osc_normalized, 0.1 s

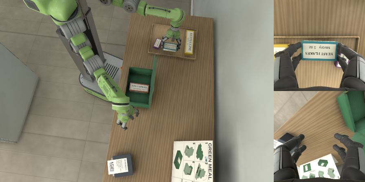R 523 -459 974, 17 -5 -98, 26 97 0, 81, tips 18 -48 146, 18 49 147, -18 48 146, -18 -48 147. L 549 178 870, 8 -25 -97, -97 -25 -2, 93, tips 19 55 147, 18 -55 147, -18 -55 147, -18 54 147. Base. Camera 645 -649 2089, -13 31 -94, 91 42 1

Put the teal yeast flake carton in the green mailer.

[0.000, 0.000, 0.000, 0.000, 0.000, 0.000, -0.29, 0.000, 0.000, 0.000, 0.000, 0.000, 0.000, 0.000, 0.000, 0.000, 0.000, 0.000, 0.000, -0.115, -0.057, 0.055, 0.013, -0.049, 0.008, -0.24, 0.000, 0.000, 0.000, 0.000, 0.000, 0.000, 0.000, 0.000, 0.000, 0.000, 0.000, 0.000, 0.000, 0.000, 0.000]
